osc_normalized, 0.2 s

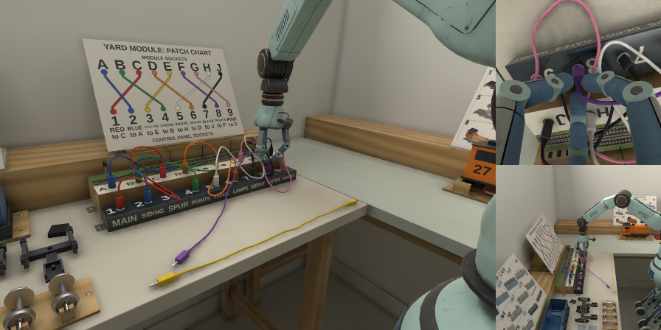R 558 -166 79, 0 0 -100, 69 72 0, 10, tips 0 -14 146, 11 6 145, -11 6 145. Base. Camera -39 349 326, 76 -56 -33, -58 -81 4

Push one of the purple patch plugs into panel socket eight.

[-0.007, 0.008, 0.176, 0.035, 0.013, 0.000, 0.68, 0.000, -0.001, -0.001, 0.000, 0.000, 0.000, -0.004, 0.009, 0.007, 0.000, 0.000, 0.000]
